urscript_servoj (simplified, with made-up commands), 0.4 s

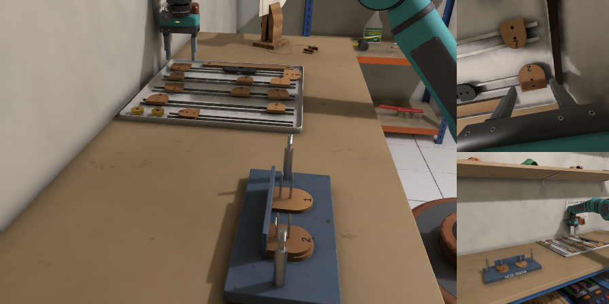R joints 16 35 62 0 83 71, 960 -256 846, 0 0 -100, 100 5 0, 67. Camera 589 957 1213, 16 -86 -48, -98 -18 1
servoj([0.2771, 0.6177, 1.0765, -0.0018, 1.4418, 1.2456])
rq_move(100)

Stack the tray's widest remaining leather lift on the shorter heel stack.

servoj([0.2772, 0.6190, 1.1094, -0.0015, 1.4090, 1.2501])
